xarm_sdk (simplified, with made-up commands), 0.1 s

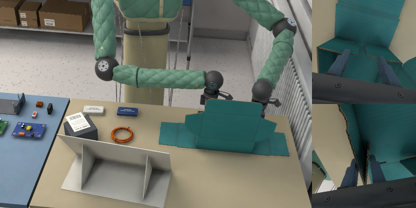R 655 243 912, 0 0 -100, 98 -18 0, 24. L 774 426 942, 1 0 -100, 98 -19 1, 58. Base. Camera 2065 -177 2147, -77 9 -63, 9 100 4
right.set_servo_cartesian([654.6, 242.8, 912.0, -180.0, 0.1, 79.7])
right.set_gripper_position(187)
left.set_servo_cartesian([773.8, 425.7, 942.3, 179.3, -0.3, 79.1])
left.set_gripper_position(450)
base.move(0.0, 0.0, 0.0)

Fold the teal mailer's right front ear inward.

right.set_servo_cartesian([655.6, 242.8, 911.3, -179.9, -0.3, 79.7])
right.set_gripper_position(71)
left.set_servo_cartesian([773.3, 425.5, 928.3, 180.2, -0.2, 79.0])
left.set_gripper_position(462)
